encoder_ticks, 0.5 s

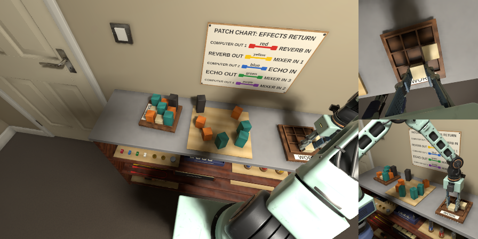R joints 43 48 1 93 -1 39 -45, 427 -357 899, 0 0 -100, 7 -100 0, 39. Torso joints 442. Base. Camera -8 147 1569, 58 10 -81, 16 -99 0
2533,2595,2059,3112,2035,2488,1537,39,442,0,0,2048

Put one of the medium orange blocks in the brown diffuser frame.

2533,2595,2059,3112,2035,2488,1537,58,442,0,0,2048
